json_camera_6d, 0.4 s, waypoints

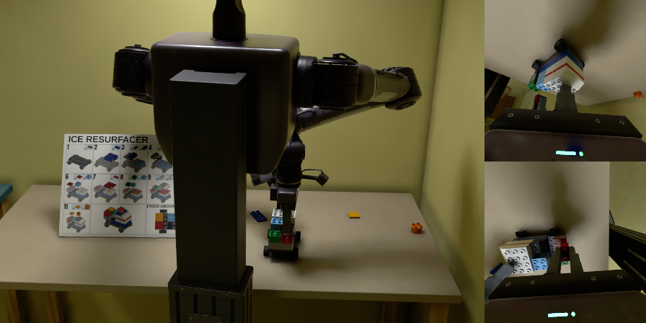R 117 170 1616, 0 93 36, -15 36 -92, 15. L 113 119 1724, 34 93 -14, 81 -22 55, 0. Base. Camera 852, 0 -93 -36
{"right": {"position": [0.117, 0.170, 1.616], "rotation": [0.988, 0.059, -0.139, -0.151, 0.357, -0.922], "gripper": 0.015}, "left": {"position": [0.113, 0.119, 1.724], "rotation": [-0.482, 0.300, 0.823, 0.806, -0.217, 0.551], "gripper": 0.000}, "base": [0.000, 0.000, 0.000]}

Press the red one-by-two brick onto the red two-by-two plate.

{"right": {"position": [0.118, 0.170, 1.617], "rotation": [0.988, 0.058, -0.142, -0.154, 0.358, -0.921], "gripper": 0.000}, "left": {"position": [0.112, 0.122, 1.725], "rotation": [-0.485, 0.293, 0.824, 0.807, -0.213, 0.551], "gripper": 0.001}, "base": [0.000, 0.000, 0.000]}
